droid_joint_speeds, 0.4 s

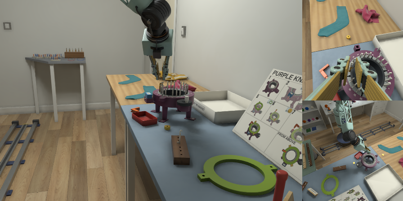R joints 15 59 70 49 56 -113, 1054 -55 960, 25 59 -77, 92 -39 1, 17. Torso joints 160. Camera 707 -1201 1177, 25 93 -28, 97 -25 2

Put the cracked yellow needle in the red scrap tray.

[0.00, 0.02, -0.03, -0.02, 0.02, 0.01, 0.91, 0.000]
